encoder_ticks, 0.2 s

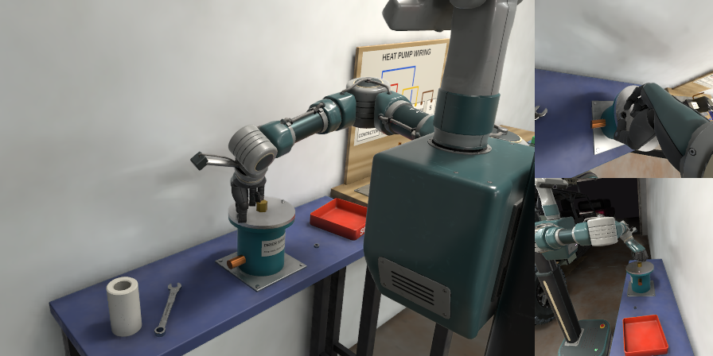R joints 96 21 -100 110 63 -102 123, 509 -7 930, -1 0 -100, 81 -59 -1, 11, tips 18 29 106, 18 65 108, 6 43 74, -10 40 66, -21 39 59. Torso joints 647. Camera -198 606 1407, 66 -65 -38, -69 -72 2
3142,2291,908,3298,2760,892,3449,11,18,29,106,18,65,108,6,43,74,-10,40,66,-21,39,59,647

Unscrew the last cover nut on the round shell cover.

3142,2290,908,3296,2761,892,3446,9,18,31,106,18,63,108,6,44,74,-10,40,65,-21,39,59,647
